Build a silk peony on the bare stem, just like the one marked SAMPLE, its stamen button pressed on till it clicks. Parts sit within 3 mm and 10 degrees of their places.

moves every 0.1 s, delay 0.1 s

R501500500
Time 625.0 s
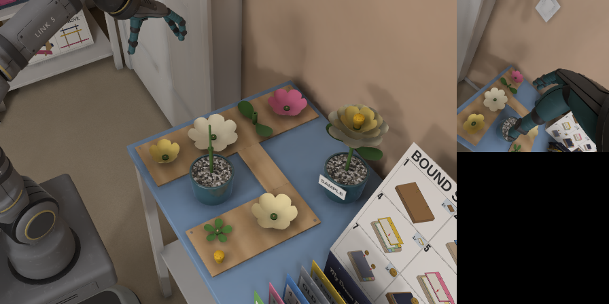C550 R466679468500600500588500548080t513490603i518589604m503590605e397662397

R506506503500502500500t500506501i500494501m500494500
R515515508500504500500t500511501i500489501m500488500
R527528514500507500500t500511501i500488501m500488500
R537539519500510500500t500512500i500489500m500488500
R543548523500513500500t500511500i500489500m500488500
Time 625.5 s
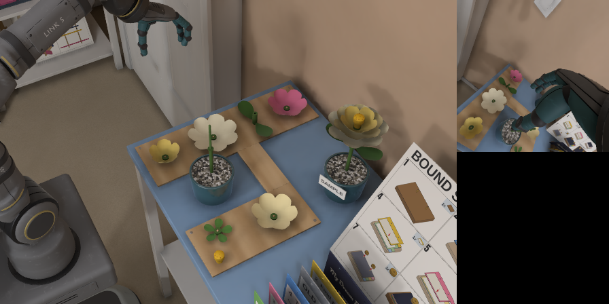C550 R474688472500600500591500541058t513504605i518574606m503575605e400662401

R546552525500514500500t500512500i500489500m500488500
R546553525500514500500t500512500i500489500m500488500
R546554525501513499500t500511500i500488500m500488500
R545555524501513499500t500510500i500494500m500495500
R544556524501514499500t500503500i500495500m500495500
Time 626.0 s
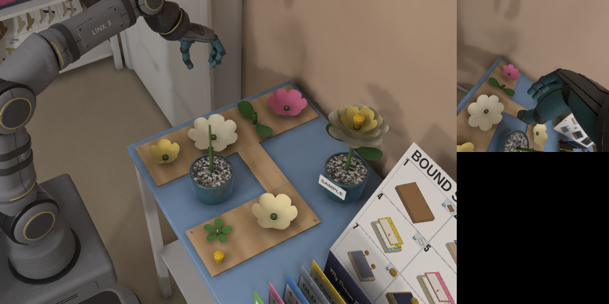C550 R490707481500600500597500525028t513519605i518559606m503559605e413663414

R543556524500514499500t500503500
R542557524500514499500t500503499i500495499m500497499
R541558522500514499500t501510498i500492498m500496499
R540559521501514499500t500501500i500501500m500499500
R538561520501514499500i500503500m500501500
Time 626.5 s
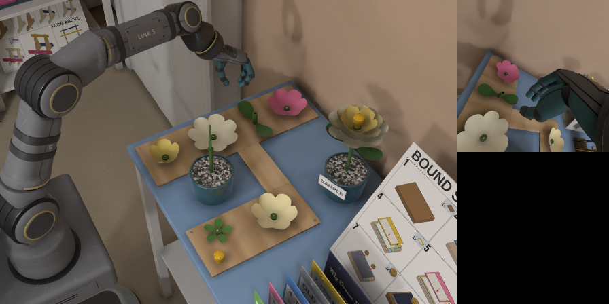C550 R507730490500600499600500505015t513526604i518552605m504555605e428672430

R535563518501513499500i500504501
R527559515500512499500m500501500
R519550510500510499500
R510534506500507499500
R505519502
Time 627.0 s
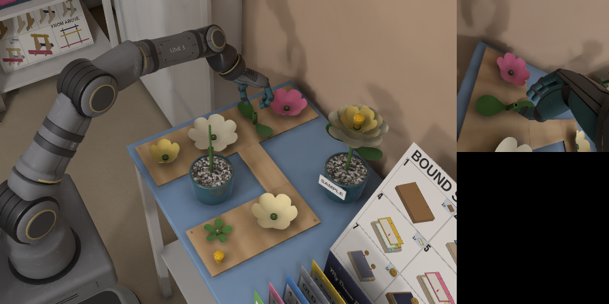C550 R517753496500600499599500489022t513522605i518557606m503557605e437686442

hold
hold
hold
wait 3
R500498499
hold
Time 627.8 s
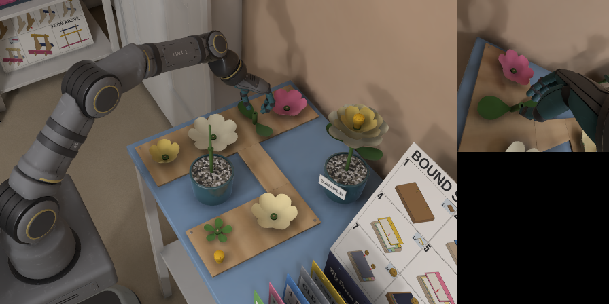C550 R517754496501600499599499488022t513522605i518557606m503557605e437687443

hold
hold
R501501499
R500507500501500501500
R499514500
R499517500
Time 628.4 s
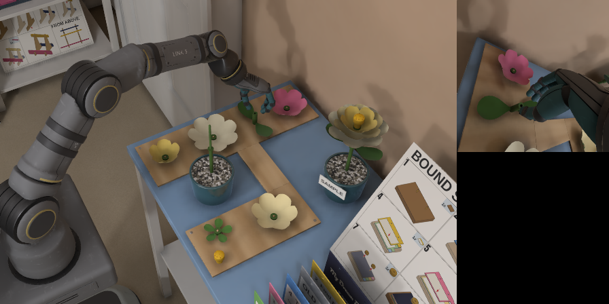C550 R517755496500600500599500488022t513522605i518557606m503557605e438687443

R499516500
R500510500
hold
hold
hold
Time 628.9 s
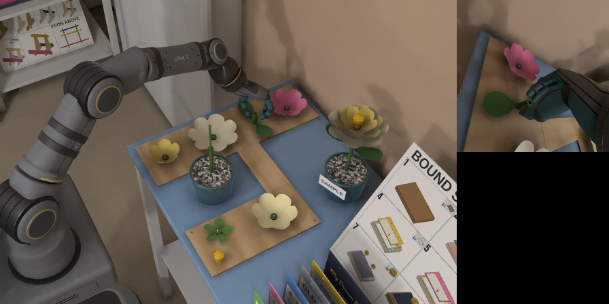C550 R517760497500600500599500488022t513522605i518557606m503557605e438688444

hold
Rt500506500i500494500m500496500
hold
Ri500494500m500496500
Rt500505500i500496500m500495500
Rt500503500i500497500
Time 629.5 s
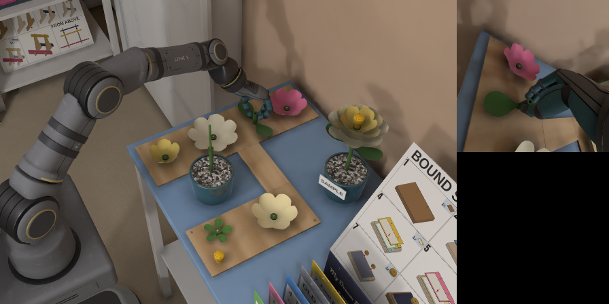C550 R517760497500600500599500488009t513529605i518550606m503551605e438688444

Rt500503499i500497499m500499500
Rt501506498i500494498m500500499
Rt501504498i500496498
Rt500505499i500496499m500499500
Rt500505499m500498500
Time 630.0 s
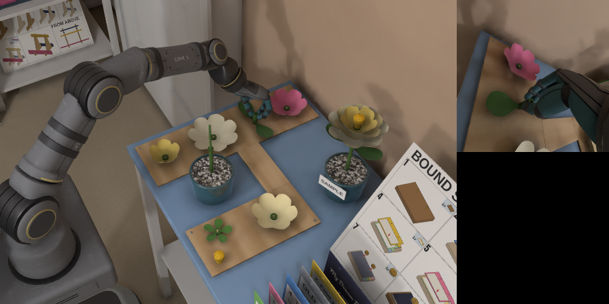C550 R517760497500600500599500488005t513531604i518547605m503551605e438688444

Rt500506498i499497499m500497499
Rt501506498i499496499
Rm500496498
hold
Rt500504499i500498499m500497499
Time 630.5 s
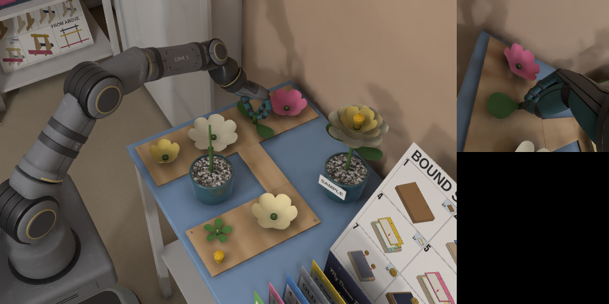C550 R517760497500600500599500488003t513532604i517546605m503550605e438688444

Rt500501500i500499500m500499500
Rt500499500i500501500m500501500
Rt500499500i500502500m500502500
Rt500498500i500502500m500503500
Rt500498500i500503500m500503500
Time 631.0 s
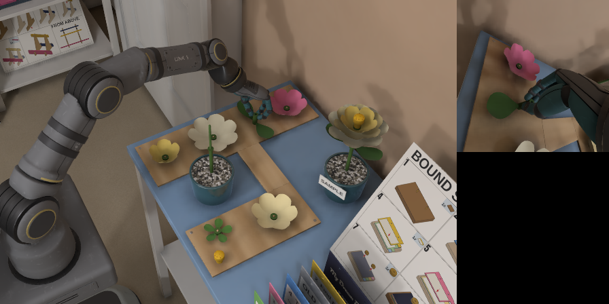C550 R517760497500600500599500488007t513530604i518547605m503552605e438688444

Rt500494500i500508500m500506500
Rt500494500i500508500m500504500
Rt500494500
hold
hold
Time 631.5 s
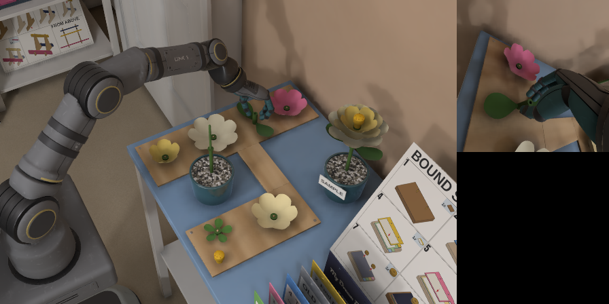C550 R517760497500600500599500488021t513523604i518556605m503557605e438688444

hold
R500493499
R500487499
R500482499
R500483500
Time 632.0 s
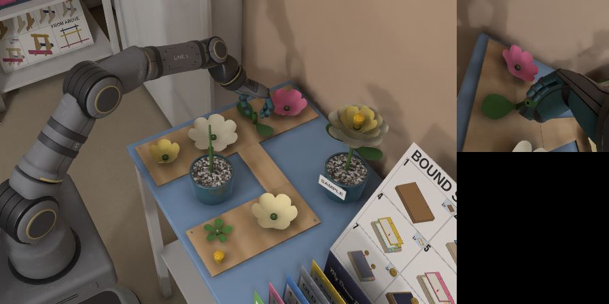C550 R517757496500600500599500488021t513522604i518556605m503557605e437687443

R501488500
R501493500
hold
R500499499
hold
hold
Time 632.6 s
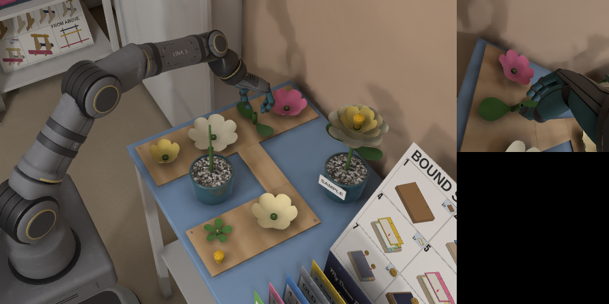C550 R517754497500600500599500488021t513522604i518556605m503557605e437687443

R500507499
R500514499
R500518499
R500515500
R500510500500500499500
hold
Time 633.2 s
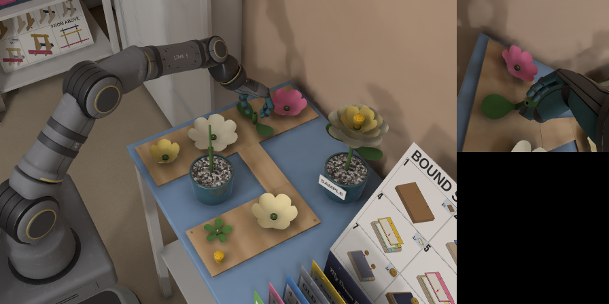C550 R517759497500600500599500488021t513522604i518556605m503557605e438688444

hold
hold
hold
Rt500504500i500496500m501496500
hold
Ri500496500m500496500
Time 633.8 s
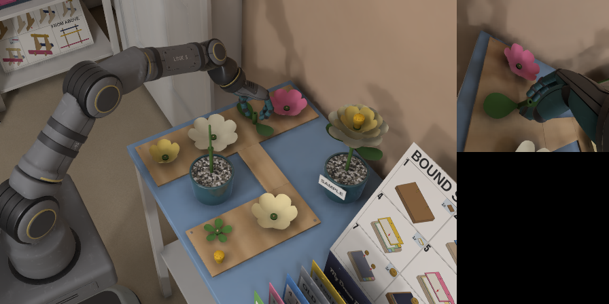C550 R517760497501600500599499488018t513524604i518554605m503555605e437688444

Rt500503500i500496500m500496500
Rt500503500i500496500m500496500
Rt500503500m500496500
Ri500499500m500499500
Rt500503499i500497499m500499500
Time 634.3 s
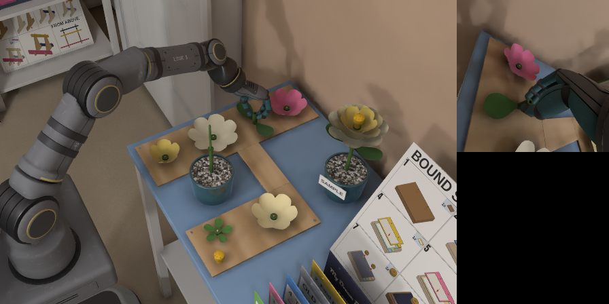C550 R517760497501600500599499488008t513528604i518549605m504549605e437688444

Rt500505498i500496498m500499499
Rt500504499i500497499
Ri500497499
Rt501504499m500498500
Rt501506498i500496499
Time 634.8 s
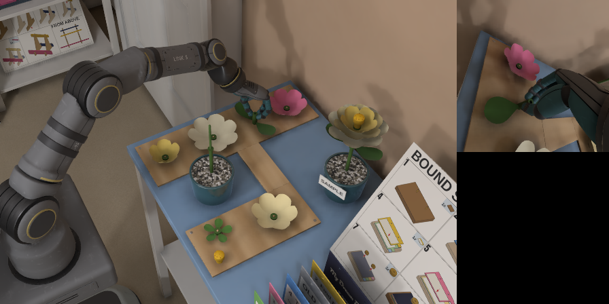C550 R517760497501600500599499488006t513530604i518548605m503549605e437688444

Rt501507498m500498499
Ri499495499m500497499
hold
R500498499
R500493499t500507498m500496498
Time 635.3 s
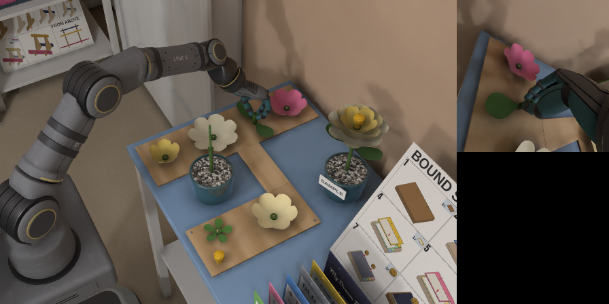C550 R517760497501600500599499488004t513531604i517546605m503549605e437688444

R500485498i500495498
R497472493500501500500
R494461486m501496498
R488451476499502500500t500508497
R485445468499502499500
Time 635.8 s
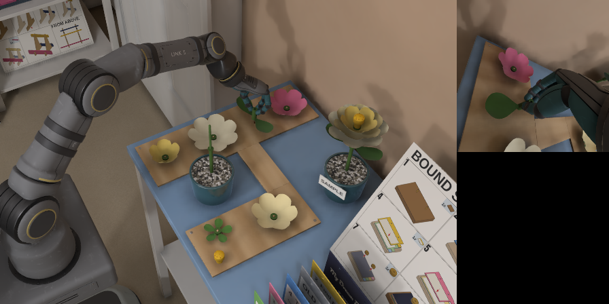C550 R516751494501600500599499487003t513531604i518546604m503548605e434682440

R481443462498502499500t500509497m500495498
R479443459498502499500t500509497i499495498
R478444456
R477446455498502500500
R477447453498502500500
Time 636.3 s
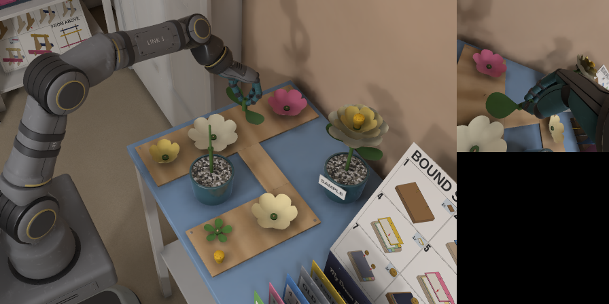C550 R508729479503600498599497485003t513531603i517546604m503548605e423669426

R476448452498503499500
R476449451
R476451450499502499500
R476455450498502500500
R476461451498502500500
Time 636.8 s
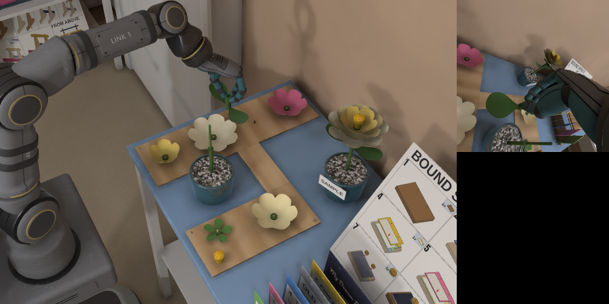C550 R497707458504600497598495482003t513531603i517546604m503548605e410662410

R480474458498502500500
R484488467
R491504480
R496513489
R499514496
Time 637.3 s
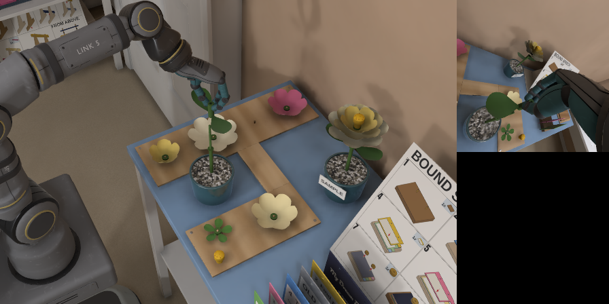C550 R491702446505600495598495481003t513531603i517546604m503548605e402662401

hold
hold
hold
hold
Rt499509497
hold
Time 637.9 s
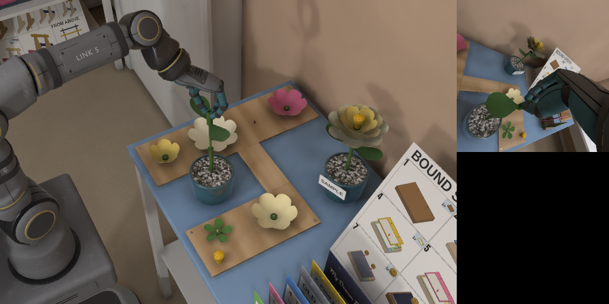C550 R491704445504600495598495481003t513531603i517546604m503548605e402662400

R501500500
hold
hold
R501503501500499500500
R501505502500498500500
R500508502
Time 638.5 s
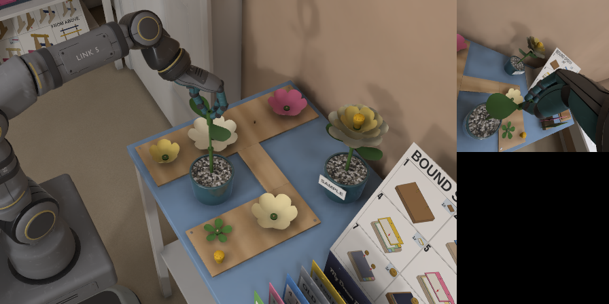C550 R491705445504600495598495481003t513531603i517545604m503548605e402662400

R500511501
R500519500t499508497i500496499m501494497
R501528500
R501536500
R501540500t499507498i500498499m501495498
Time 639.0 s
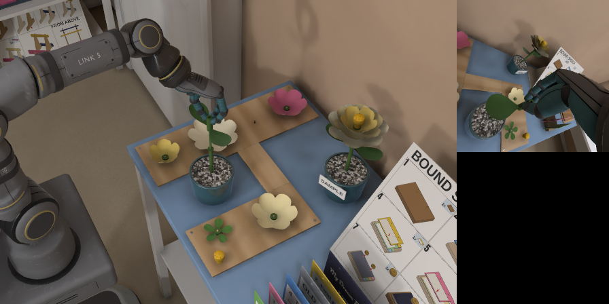C550 R491713446504600495598495482003t512531604i517545605m503548605e402662401

R501535500t499505499i500499500m500496498
R500528500
R500517500
Rt500505498i500500499
Rt500503499m501497499
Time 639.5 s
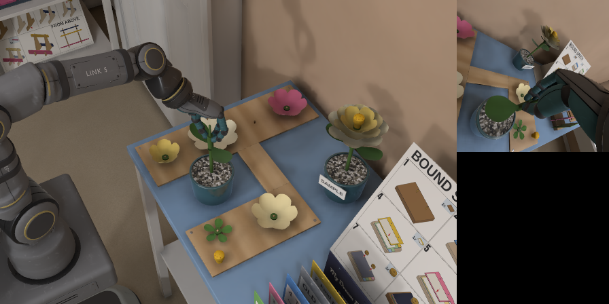C550 R491724446504600495598495482004t512530604i518546605m503548605e403662402

Rt500502499i500501500
Rt500504499i500499500
Rt500506498i500498500m500496498
Rt500503499i500499499m500498499
Rt500499500i500501500m500499500
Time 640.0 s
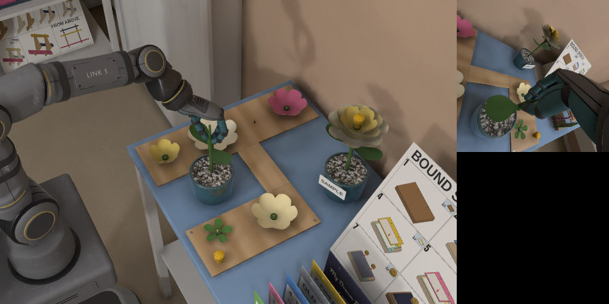C550 R491724446504600495598495482004t512530604i518546605m504549605e403662402

Rm500501500
Rt500498500i500502500m500502500
Rt500498500i500503500m500503500
Rt500497500i500504500m500503500
Rt500495500i500507500m500505500
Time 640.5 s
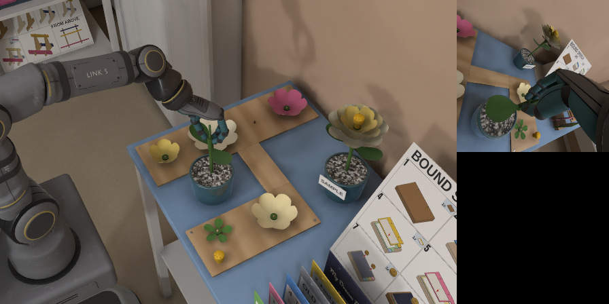C550 R491724446504600495598495482009t512528604i518549605m504551605e403662402

Ri500506501
hold
Ri500502501
R501495500t501499501i500501500
R501486500
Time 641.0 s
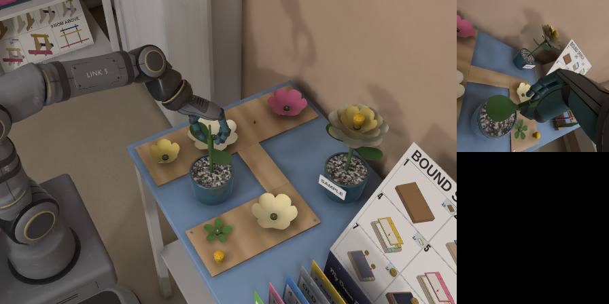C550 R491724446504600495598495482020t512523604i518555606m503556605e403662402

R501475500
R501467500
R501466499
R501469499
R501477499
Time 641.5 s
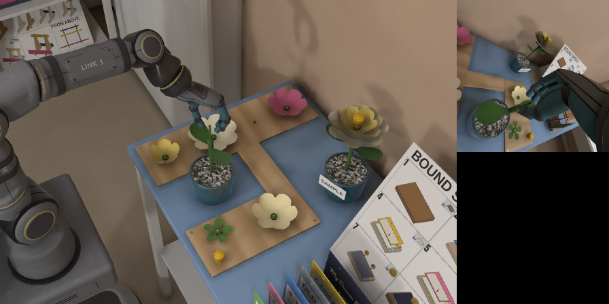C550 R491711446505600495598495482020t513523605i518556605m503556605e402662401

R501486500
hold
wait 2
Ri500501500
Rt500496500i500505501m500497498
Rt499486501i498516502m500487488
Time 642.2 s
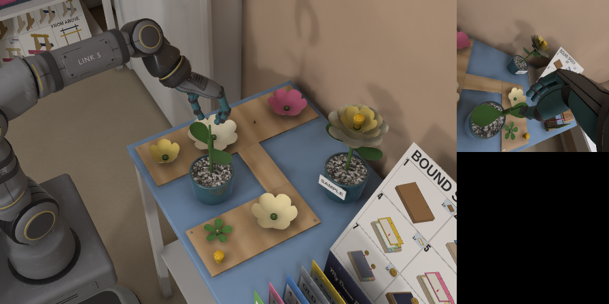C550 R491709446504600495598495482021t513522605i518557606m503555605e402662401

Rt500475501i497523501m501480472
Rt500472498i495527497m502486467
Rt501479497m501495471
hold
Rt500495499m500499493
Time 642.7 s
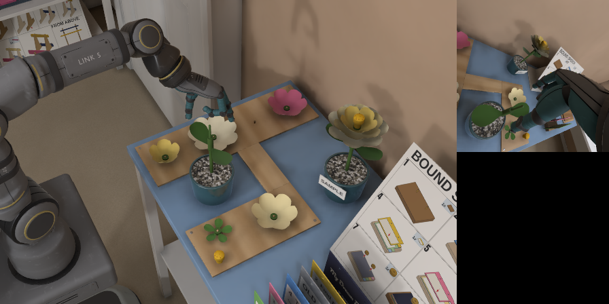C550 R491709446504600495598495482057t513492604i513587604m505537567e402662401

Rm500499497
hold
Rt500501500i500497501
R501503492t500506501i500489497
R502507481501499500500t500509499i500484490
R503516466t500512495i500485487
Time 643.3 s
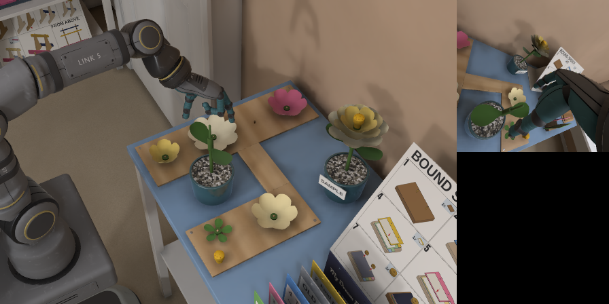C550 R491710444504600495598495482049t513495604i513576602m505536562e401662400

R504525456502498500500t500513488i500495492
R505535450501498500500t500511488i500497496
R504542451501498500500t500504499i500497498
R504548455501498500500t500496502i500500499
R503553461501498500500t500501498i500501501
